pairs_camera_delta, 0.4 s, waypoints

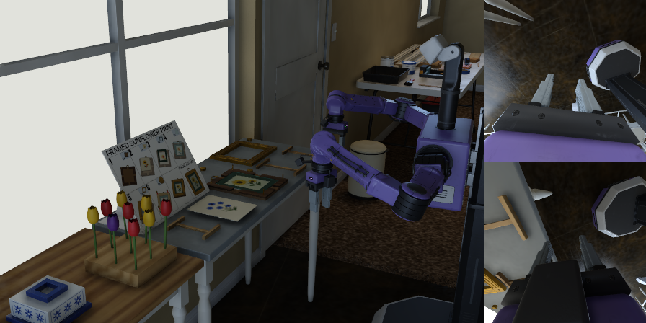R 395 -55 2575, 0 94 33, 86 17 -48, 55. L 254 144 1955, 0 94 33, 79 -20 57, 45. Base. Camera 881, 0 -94 -34

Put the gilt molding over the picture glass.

R: position x=+0 y=+0 z=+0 grip=-1 | L: position x=+0 y=+0 z=+0 | base forward=+53 left=+0 turn_left=+0.1
